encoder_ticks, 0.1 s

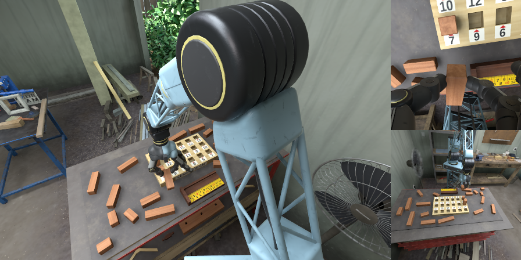R joints -42 22 -8 115 6 47 102, 506 324 163, -8 -3 -100, 33 -95 0, 25, tips 0 -25 175, 30 94 176, 0 23 177, -30 105 172. Torso joints 492. Base. Camera 24 202 822, 76 -1 -65, -2 -100 0
1572,2302,1961,3359,2112,2585,3203,25,0,-25,175,30,94,176,0,23,177,-30,105,172,492,0,0,2048

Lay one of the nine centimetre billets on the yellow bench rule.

1628,2271,1915,3415,2233,2568,3331,10,0,4,161,30,94,176,0,-20,154,-30,108,170,492,0,0,2048
